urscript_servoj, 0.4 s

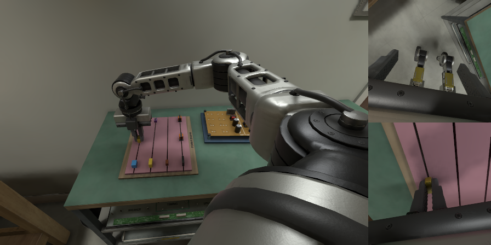R joints 83 50 -95 86 -94 79 -97, 494 -282 853, 0 0 -100, -72 -69 0, 10. L joints 105 37 -91 111 -76 93 -106, 388 113 1022, 0 0 -100, 0 -100 0, 110. Torso joints 392. Base. Head -50 40. Camera 95 -65 1275, 49 -59 -64, -77 -64 0
servoj([1.4453, 0.8648, -1.6610, 1.5000, -1.6422, 1.3822, -1.6891]) # right
rq_move(233) # right
servoj([1.8335, 0.6429, -1.5883, 1.9358, -1.3245, 1.6260, -1.8417]) # left
rq_move(0) # left
set_torso([0.392])
set_base([0.000, 0.000, 0.0000])
set_head([-0.8745, 0.6914])

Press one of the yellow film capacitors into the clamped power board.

servoj([1.4916, 0.8926, -1.6387, 1.5310, -1.6179, 1.4418, -1.6742]) # right
rq_move(254) # right
set_base([0.000, 0.000, 0.0003])
